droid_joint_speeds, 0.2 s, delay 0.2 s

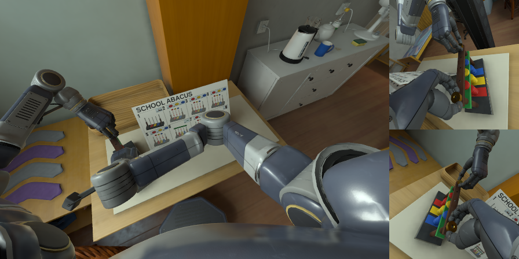R joints -23 61 -79 99 24 -104 85, 294 181 190, 0 0 -100, 94 34 0, 20, tips 15 29 124, 24 64 125, 6 63 125, -10 41 57, -22 41 51. L joints 51 73 -79 67 106 -105 -105, 459 271 190, 0 0 -100, 56 83 0, 20, tips 16 -29 124, 24 -63 125, 7 -64 125, -10 -41 57, -21 -39 52. Torso joints 623. Base. Head -11 57. Camera 102 -10 690, 53 -11 -84, -20 -98 0

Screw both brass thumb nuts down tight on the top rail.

[0.40, 0.08, -0.16, 0.22, 0.25, 0.64, -0.77, 0.74, 0.000, -0.029, 0.004, 0.004, 0.020, 0.003, 0.000, 0.019, 0.003, 0.000, 0.000, 0.000, 0.000, 0.000, 0.000, 0.34, -0.13, 0.08, 0.35, -0.06, 0.42, 0.84, 0.74, -0.001, 0.029, 0.006, 0.002, -0.019, 0.003, -0.001, -0.020, 0.004, 0.000, 0.000, 0.000, -0.003, 0.000, 0.005, -0.002, 0.000, 0.000, 0.00, 0.00, 0.00]
